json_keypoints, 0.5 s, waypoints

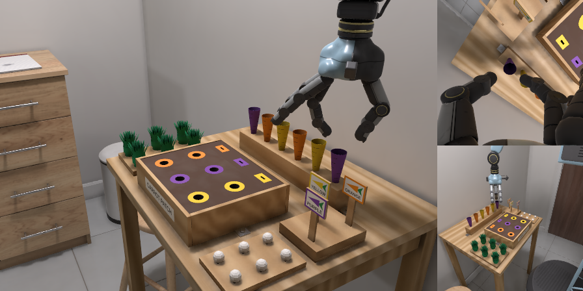R 677 132 168, -1 0 -100, -79 62 0, 43, tips 0 -38 176, 30 124 157, 0 29 178, -30 124 157. Camera 217 -503 472, 28 87 -42, 95 -31 0
{"arm": {"points": [677.5, 132.2, 288.2, 701.7, 112.4, 168.1, 651.8, 151.5, 168.3], "thumb": [0.0, -37.8, 175.9], "index": [30.3, 124.2, 156.8], "middle": [0.0, 28.9, 177.7], "ring": [-30.3, 124.2, 156.8]}}

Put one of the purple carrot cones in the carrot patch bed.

{"arm": {"points": [678.1, 135.1, 285.8, 701.6, 116.3, 165.7, 654.0, 153.7, 165.8], "thumb": [0.0, -33.1, 175.3], "index": [30.3, 123.9, 157.2], "middle": [0.0, 31.0, 177.8], "ring": [-30.3, 123.9, 157.2]}}
